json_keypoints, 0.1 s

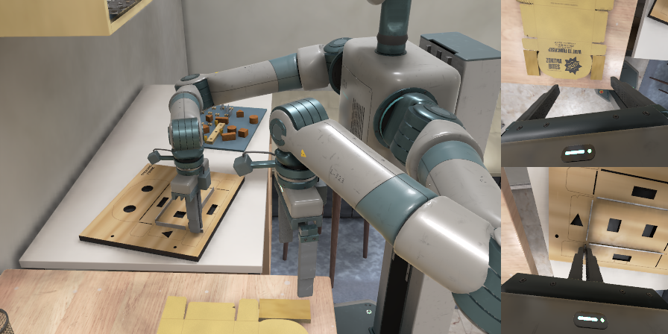R 518 1 36, -1 0 -100, -43 -90 1, 8. L 355 365 207, 0 0 -100, 0 -100 0, 128. Base. Camera 516 980 761, -12 -86 -50, -99 16 -3
{"right": {"points": [518.6, 1.0, 155.7, 523.8, 13.0, 35.6, 512.1, -11.9, 35.7]}, "left": {"points": [354.6, 365.9, 327.1, 354.8, 291.4, 207.4, 354.6, 439.4, 206.9]}, "base": [0.0, 0.0, 0.000]}

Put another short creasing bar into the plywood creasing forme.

{"right": {"points": [516.0, -8.6, 181.6, 522.7, 4.6, 61.6, 510.0, -21.2, 61.5]}, "left": {"points": [355.0, 365.7, 326.7, 355.1, 291.4, 206.9, 354.8, 439.4, 206.5]}, "base": [0.2, 0.0, 0.000]}
